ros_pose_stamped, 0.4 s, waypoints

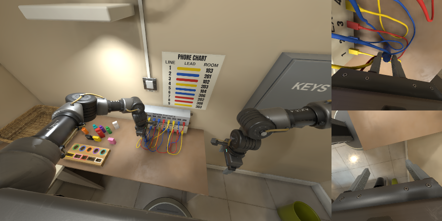R 373 -253 997, 0 0 -100, 100 -5 0, 98. L 536 215 877, 0 0 -100, -100 3 0, 27. Base. Camera 130 10 1572, 69 9 -72, 12 -99 0
right_pose: {position: {x: 0.3731, y: -0.2533, z: 0.9967}, orientation: {x: -0.724, y: -0.690, z: 0.001, w: 0.000}}
right_gripper: {position: 0.0984}
left_pose: {position: {x: 0.5363, y: 0.2145, z: 0.8768}, orientation: {x: 0.695, y: -0.719, z: 0.002, w: 0.001}}
left_gripper: {position: 0.0271}
base: {forward: 0.0000, left: 0.0000, turn_left: 0.000}

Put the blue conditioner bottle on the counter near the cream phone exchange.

right_pose: {position: {x: 0.3738, y: -0.2531, z: 0.9963}, orientation: {x: -0.724, y: -0.690, z: 0.001, w: 0.001}}
right_gripper: {position: 0.1098}
left_pose: {position: {x: 0.5364, y: 0.2146, z: 0.8796}, orientation: {x: 0.695, y: -0.719, z: 0.002, w: 0.001}}
base: {forward: 0.0001, left: 0.0000, turn_left: 0.000}
